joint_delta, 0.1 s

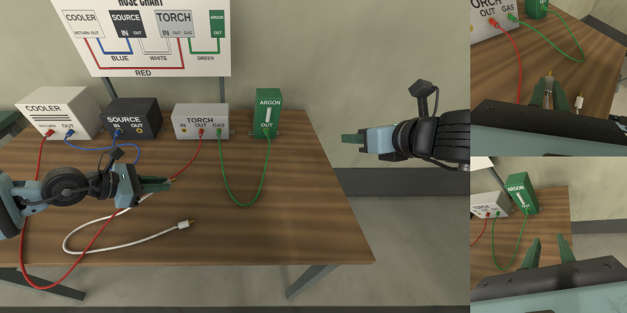R joints -17 118 29 131 -134 39 77, 515 -291 1079, 76 16 -63, 20 -98 0, 32. L joints 88 70 -92 116 -83 20 -27, 479 202 937, 43 -71 -56, -86 -52 1, 16. Torso joints 462. Base. Head 0 46. Camera 159 0 1381, 69 0 -72, 0 -100 0

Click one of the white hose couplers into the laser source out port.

L523501491480340501708484 B500500500
